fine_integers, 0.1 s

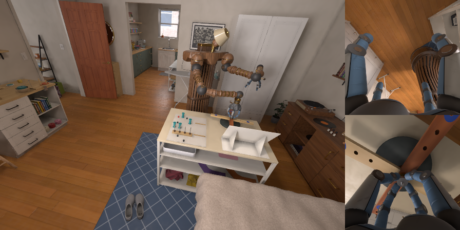R 635 -4 908, 0 -1 -100, 80 60 0, 26, tips 0 -23 178, 23 0 178, 0 23 178, -23 0 178. L 250 666 1078, 0 0 -100, 95 -31 0, 195, tips 0 110 179, 110 0 179, 0 -110 179, -110 0 179. Base. Camera 1699 -1247 1790, -78 34 -53, 37 93 6
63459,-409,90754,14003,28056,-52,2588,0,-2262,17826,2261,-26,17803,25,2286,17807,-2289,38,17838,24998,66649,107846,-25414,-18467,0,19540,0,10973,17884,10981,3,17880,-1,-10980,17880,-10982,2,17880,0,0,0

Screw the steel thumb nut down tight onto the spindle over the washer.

63420,-421,90930,19568,24574,20,1125,0,-1310,17343,889,27,17055,-170,1002,17118,-896,-243,17141,24977,66635,107871,-25413,-18467,-2,19540,0,10973,17884,10980,3,17880,-1,-10981,17880,-10984,2,17878,1,1,-1
